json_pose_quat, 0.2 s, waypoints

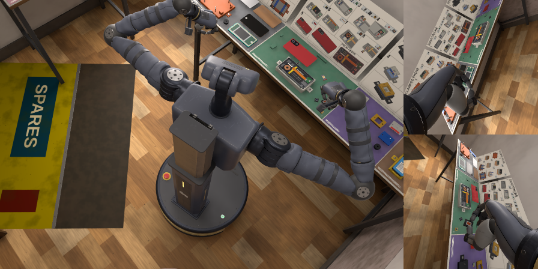R 384 -291 996, 14 -12 -98, 65 76 0, 6, tips 18 32 107, 18 60 108, 7 44 66, -10 42 59, -22 41 54. L 387 287 976, 14 11 -98, -64 77 0, 0, tips 18 -35 107, 19 -55 108, 6 -44 67, -10 -41 60, -22 -40 55. Base. Camera -463 -240 2164, 34 20 -92, 58 -81 4
{"right": {"position": [0.384, -0.291, 0.996], "rotation": [0.085, 0.343, 0.935, -0.033], "gripper": 0.006, "thumb": [0.018, 0.032, 0.107], "index": [0.018, 0.060, 0.108], "middle": [0.007, 0.044, 0.066], "ring": [-0.010, 0.042, 0.059], "little": [-0.022, 0.041, 0.054]}, "left": {"position": [0.387, 0.287, 0.976], "rotation": [0.084, -0.341, 0.936, 0.030], "gripper": 0.000, "thumb": [0.018, -0.035, 0.107], "index": [0.019, -0.055, 0.108], "middle": [0.006, -0.044, 0.067], "ring": [-0.010, -0.041, 0.060], "little": [-0.022, -0.040, 0.055]}, "base": [0.000, 0.000, 0.000]}

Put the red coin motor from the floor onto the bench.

{"right": {"gripper": 0.002, "thumb": [0.017, 0.033, 0.105], "index": [0.019, 0.057, 0.106], "ring": [-0.010, 0.041, 0.059], "little": [-0.021, 0.040, 0.054]}, "left": {"position": [0.386, 0.288, 0.976], "thumb": [0.018, -0.038, 0.105], "index": [0.019, -0.053, 0.107], "little": [-0.021, -0.040, 0.055]}, "base": [0.000, 0.000, -0.069]}
